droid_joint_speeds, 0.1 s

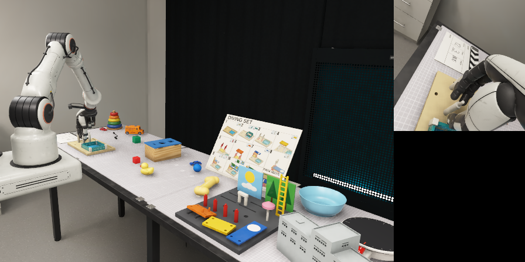R joints -44 42 91 51 29 -92, 485 555 74, -1 2 -100, 18 98 2, 26, tips 21 43 177, 34 90 178, 9 90 178, -14 58 93, -30 55 84. Torso joints 518. Base. Camera -280 -1204 587, 67 70 -25, 73 -68 3

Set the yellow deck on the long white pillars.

[0.00, -0.17, 0.03, -0.27, 0.09, 0.25, 0.81, 0.000, 0.000, 0.000, 0.000, 0.000, 0.000, 0.000, 0.000, 0.000, 0.000, 0.000, 0.000, 0.000, 0.000, 0.000, 0.000, 0.000, 0.000, 0.00]
